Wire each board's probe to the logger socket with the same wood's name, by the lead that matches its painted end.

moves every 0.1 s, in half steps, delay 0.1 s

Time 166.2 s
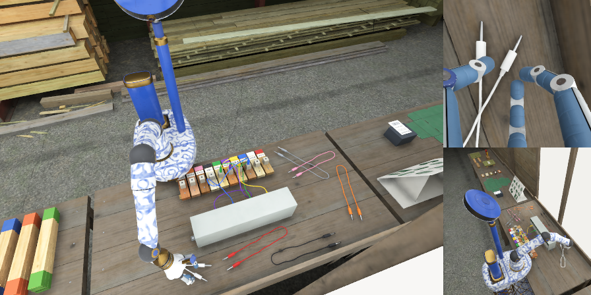C550 R460760298547586484459505409026t500461647i510506647m490506646e423660374

hold
R508518502499502502500t500505500i496497500m504498500
R515536500499504502500
R515540500502504501500t500505500i496497500m504498500
R508534500t500505500i496497500m504497500
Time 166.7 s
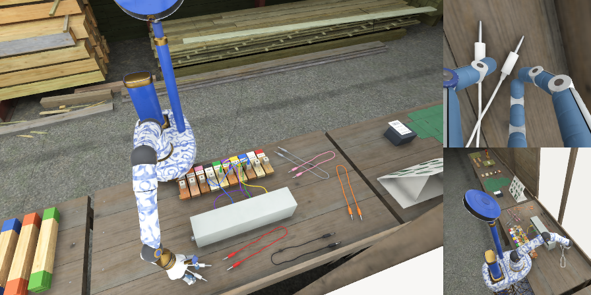C550 R462764298546587483458505410020t500464647i508505647m492505647e424662374

R504524501499502502500t500505500
R502516501t500505500
R502512501500500500500t500505500
Rt500505500i495500498
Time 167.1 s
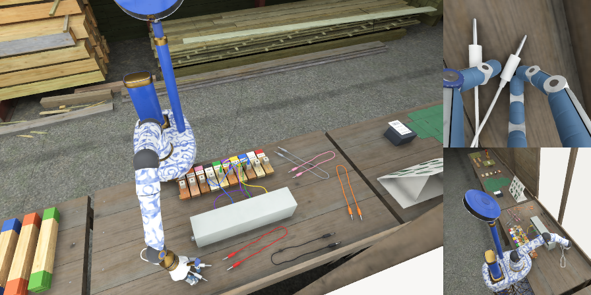C550 R463769298545587482456505410012t500470647i509502649m497501645e425665372

Rt500505500
Rt500506500
Rt500506500
Rt500507500
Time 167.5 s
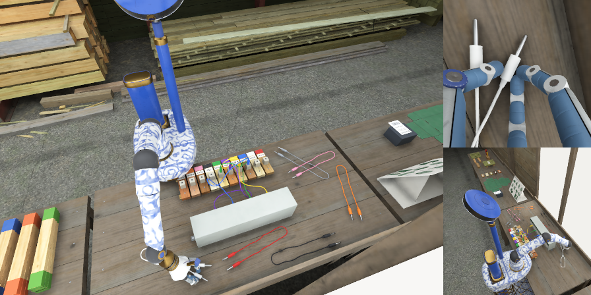C550 R463769298546587483456505410011t500473647i509503649m497502646e424666372

Rt500505499
Rt500509496i486494492m508495495
Rt500516493i477489485m516490489
Rt500521490i471486478m522487482
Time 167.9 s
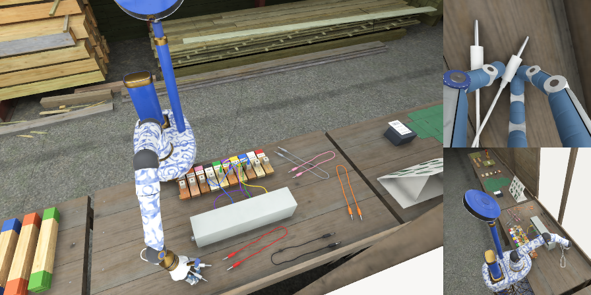C550 R463769298546587483456506410009t500475647i508502648m497502646e424666372

R500504500
R494482505
R486452511
R478416518t500513495i478491486m516491489
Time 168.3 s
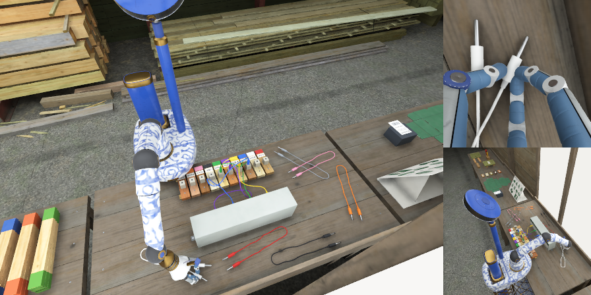C550 R463768298546587483456505410006t500477646i507501648m498501645e424664373

R469398526i479491486m515491489
R462394530t500515494i476490484m518490487
R457394533t500517492i474488481m520489484
R452396536501500498500t500519491i472487479m522488482
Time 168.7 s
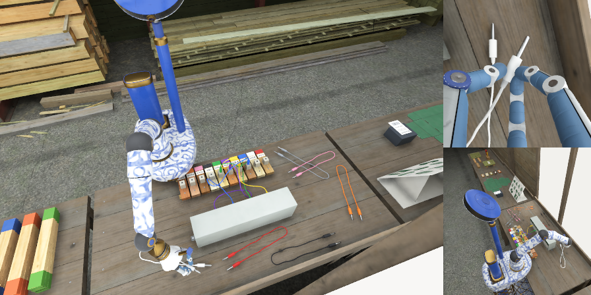C550 R456748303546587482456504410006t500477646i507501648m497501645e421648382

R447398538
R444400540
R446402540
R444402540501500498500
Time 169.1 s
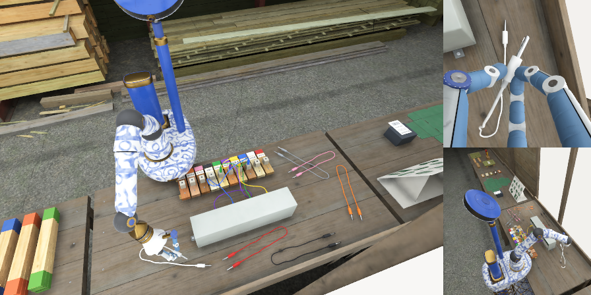C550 R445726311547586481456504410006t500478646i507501648m498501645e415634395

R444404540
R452418536501498498500
R460432528499498498500
R474456517499500496500
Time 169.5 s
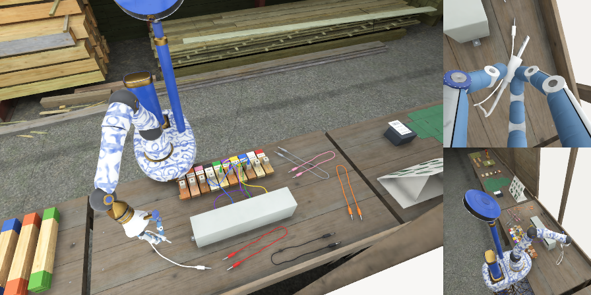C550 R433704320548585480456504410006t500478646i507501648m498501645e408623410

R484476510498500493500
R493490504t500516493i475489482m519489486
Rt500513494i478491486m516491489
hold
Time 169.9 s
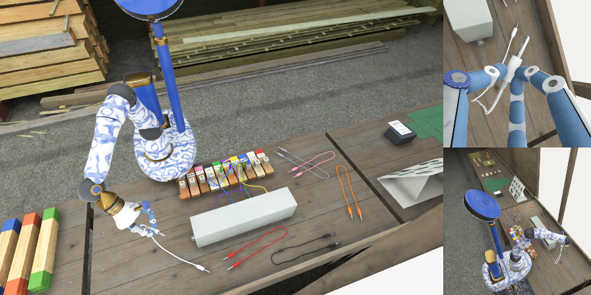C550 R430699322551584479456504410006t500478646i507501648m498501645e407622412

hold
hold
B498503500
B494510500
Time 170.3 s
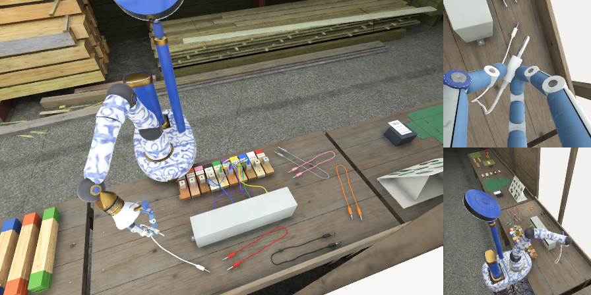C550 R430699322551584479456504410006t500478646i507501648m497502646e407622412

B490519500
B486526500
B483530500
B482530500
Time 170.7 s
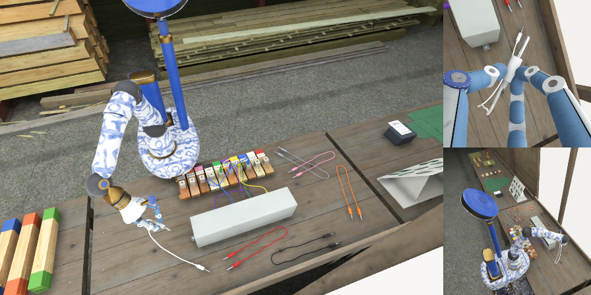C550 R435699328551584479456504410006t500478646i507501648m497502646e413622418

B485527501
B489521501
B493512500
hold
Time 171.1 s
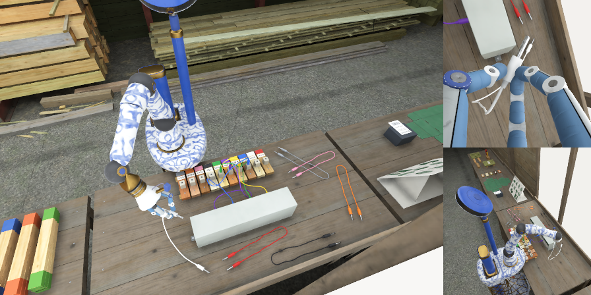C550 R445699338551584479457504410006t500478646i507501648m497502646e422622428

hold
hold
hold
hold
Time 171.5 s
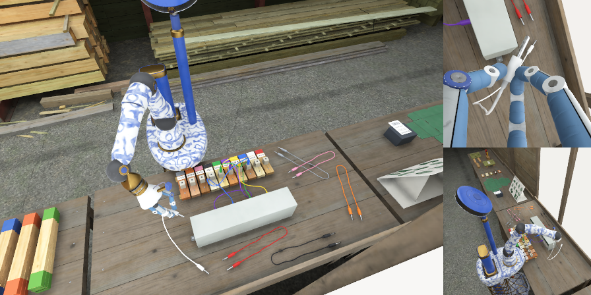C550 R445699339551584479456504410006t500478646i507501648m497502646e423622429

hold
hold
hold
R494472506
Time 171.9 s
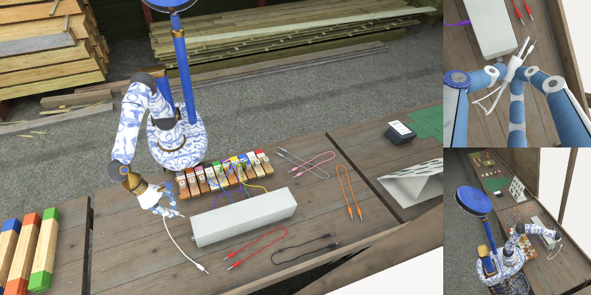C550 R445699339551584479457504410006t500478646i507501648m497502646e423622429

R487442515499500498500
R480414523495500494500
R475394526494500492500
R475386528495500490500t500515493i476489483m518490486
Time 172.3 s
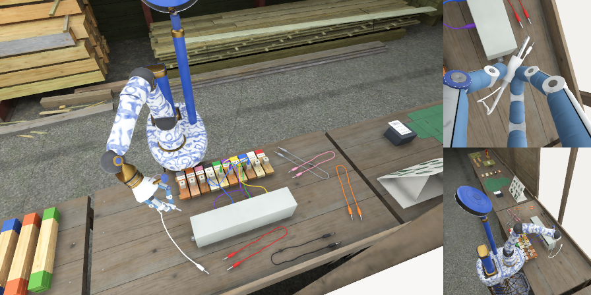C550 R443688342552582478456503410006t500478646i507501648m497502646e421620434

R474386530493500488500t500517492i474488481m520488484
R474386530492500485500t500519491i472487478m522487482
R475386528491500481500
R473388527487500475500
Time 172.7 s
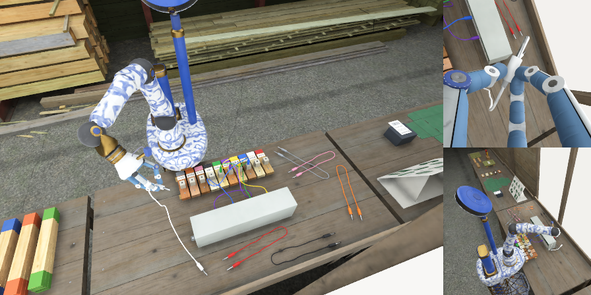C550 R437662348559576473456502410006t500478646i507501648m497501645e419617444

R473392525480500469500
R478406523474500461500
R483416516472500456500
R487406509476500461500
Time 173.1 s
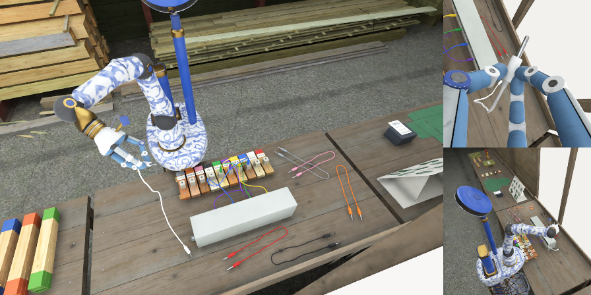C550 R432639354574556463456499410005t500478646i507501648m497501645e416616451

R493394504483502472500
R498402501490500484500
R499418498496500493500
R499438496
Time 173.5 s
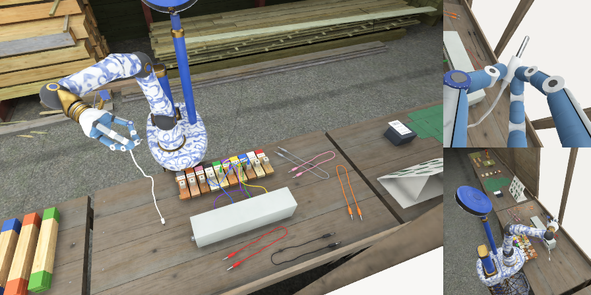C550 R431617356583535457456496410005t500478646i507501648m497501645e415616452

R501458498
R501478498
hold
hold
